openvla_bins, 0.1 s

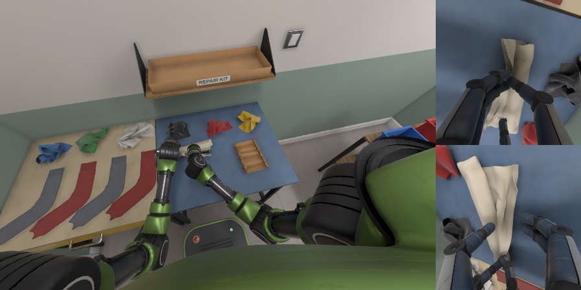R -127 54 888, -10 13 99, 18 98 -11, 44, tips 0 -31 145, 12 30 147, -12 30 147. L -232 47 883, -5 35 94, -28 -91 32, 0, tips 0 6 146, 12 -5 148, -12 -4 148. Base. Camera 1604, 0 -52 -85

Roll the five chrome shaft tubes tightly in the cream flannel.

133 127 127 122 129 126 69 128 128 128 128 128 128 128 128 128 128 128 128 128 128 128 0 128 128 128 128 128 128 128 128 128 128 128 128
